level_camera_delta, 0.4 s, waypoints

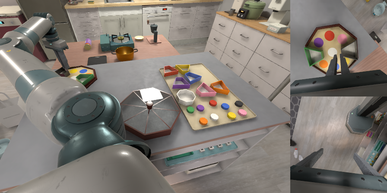R 526 243 -250, 0 100 0, -47 0 88, 128. L -499 450 735, 0 100 0, -92 0 38, 13. Base. Head 62 44. Camera 537, 0 70 72, 100 0 0

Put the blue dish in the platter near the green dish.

R500500500500500500500 L652490490500488500500 B500500500
